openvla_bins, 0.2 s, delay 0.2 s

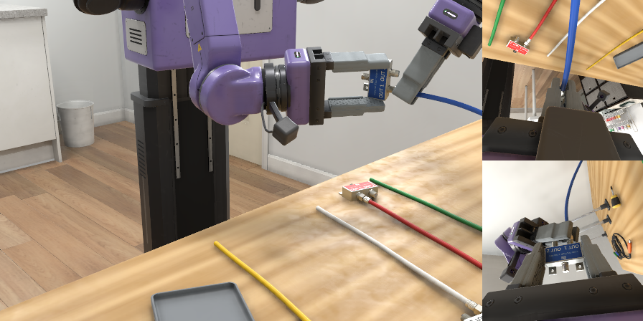R 184 -105 754, 100 -5 -2, 5 82 58, 54. L 225 -93 753, -49 82 29, -46 4 -89, 11. Camera 362, -1 -94 -33

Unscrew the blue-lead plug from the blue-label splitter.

128 128 128 128 128 128 120 128 128 128 128 128 128 56
